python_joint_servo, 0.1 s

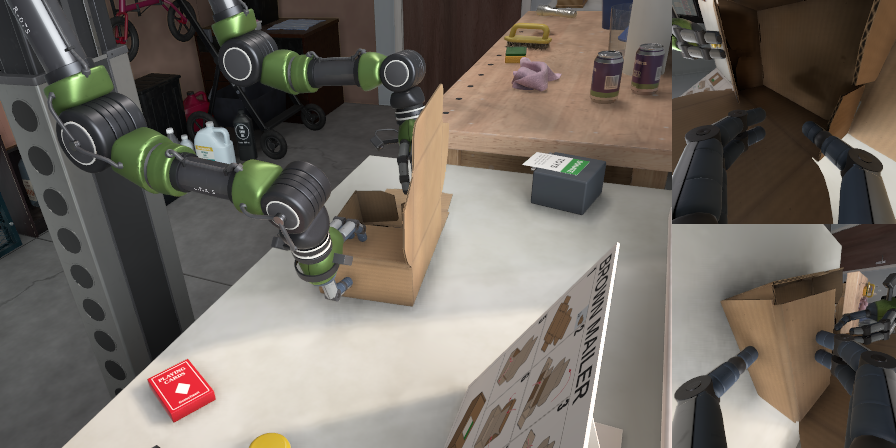R joints 4 11 76 14 -87 -93, 529 -112 72, 3 81 -58, 1 58 81, 62, tips 0 -37 144, 12 42 146, -12 42 146. L joints 0 10 84 8 -82 -80, 579 99 105, 26 -73 -64, 2 66 -75, 40, tips 0 29 145, 12 -28 146, -12 -28 146. Torso joints 735. Base. Camera 881 -861 607, -39 78 -49, 91 40 -8
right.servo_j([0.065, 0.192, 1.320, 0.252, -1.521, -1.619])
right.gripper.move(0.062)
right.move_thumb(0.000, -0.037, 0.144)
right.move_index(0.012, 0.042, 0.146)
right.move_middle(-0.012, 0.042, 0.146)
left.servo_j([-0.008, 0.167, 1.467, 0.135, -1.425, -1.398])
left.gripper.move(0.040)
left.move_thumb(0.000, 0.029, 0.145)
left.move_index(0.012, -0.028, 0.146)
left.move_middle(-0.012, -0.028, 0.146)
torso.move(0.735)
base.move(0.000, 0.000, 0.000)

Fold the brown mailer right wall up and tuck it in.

right.servo_j([-0.032, 0.205, 1.328, 0.077, -1.537, -1.555])
right.gripper.move(0.059)
right.move_thumb(0.000, -0.039, 0.145)
right.move_index(0.012, 0.039, 0.146)
right.move_middle(-0.012, 0.040, 0.146)
left.servo_j([0.005, 0.175, 1.407, 0.170, -1.385, -1.424])
left.gripper.move(0.072)
left.move_thumb(0.000, 0.061, 0.145)
torso.move(0.733)
